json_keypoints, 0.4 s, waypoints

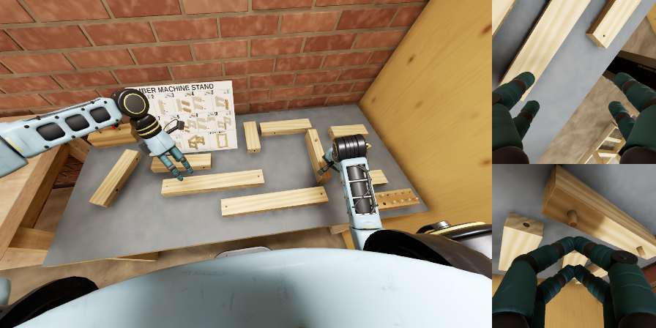R 423 -402 877, 30 -36 -88, 86 50 9, 0, tips 19 -4 130, 19 5 131, -19 5 130, -19 -5 130. L 424 172 965, -32 -23 -92, -72 -56 40, 84, tips 19 50 131, 19 -50 131, -19 -49 131, -19 50 131. Base. Camera 122 -10 1448, 51 -7 -86, -13 -99 0
{"right": {"points": [387.2, -358.8, 982.8, 414.3, -406.9, 875.8, 431.6, -397.0, 877.5], "thumb": [18.6, -4.4, 129.9], "index": [18.6, 5.2, 130.6], "middle": [-18.6, 4.9, 130.4], "ring": [-18.6, -4.9, 130.3]}, "left": {"points": [463.0, 200.5, 1075.0, 387.0, 143.3, 985.5, 462.0, 201.6, 944.3], "thumb": [18.7, 50.1, 131.0], "index": [18.6, -49.6, 131.0], "middle": [-18.6, -49.5, 131.1], "ring": [-18.6, 49.8, 130.9]}, "base": [0.0, 0.0, 0.000]}

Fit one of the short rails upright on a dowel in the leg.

{"right": {"points": [394.0, -419.3, 1034.8, 387.8, -486.0, 924.6, 469.8, -440.6, 932.7], "thumb": [18.4, -47.7, 131.8], "index": [18.6, 48.5, 131.5], "middle": [-18.6, 48.4, 131.4], "ring": [-18.6, -48.3, 131.3]}, "left": {"points": [460.7, 201.2, 1075.0, 384.9, 143.5, 985.5, 460.0, 201.9, 944.3], "thumb": [18.7, 50.3, 131.0], "index": [18.6, -49.7, 131.0], "middle": [-18.6, -49.6, 131.1], "ring": [-18.6, 49.6, 130.9]}, "base": [-0.1, 0.0, 0.000]}
